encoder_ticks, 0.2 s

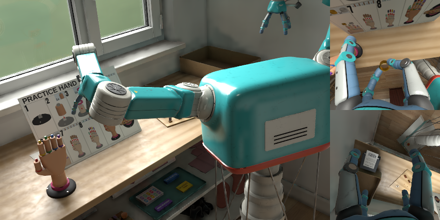R joints 130 78 -93 92 -57 105 131, 437 -324 328, 0 0 -100, 0 100 0, 126, tips 0 -73 123, 72 0 123, 0 72 123, -72 0 123. L joints 90 137 -74 118 -65 97 -28, 227 555 214, 1 -1 -100, 86 -52 1, 19, tips 0 15 123, 80 0 120, 0 -17 123, -79 0 120. Torso joints 298. Base. Camera -935 692 797, 84 -28 -46, -35 -93 -7
3523,2936,987,3092,1397,3242,3543,126,0,-73,123,72,0,123,0,72,123,-72,0,123,3070,3610,1207,3391,1314,3157,1729,19,0,15,123,80,0,120,0,-17,123,-79,0,120,298,0,0,2048

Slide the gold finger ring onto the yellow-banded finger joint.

3523,2936,987,3092,1397,3242,3543,126,0,-73,123,72,0,123,0,72,123,-72,0,123,3055,3636,1203,3298,1299,3191,1688,4,0,10,120,80,0,120,0,-9,119,-80,0,120,298,0,0,2048
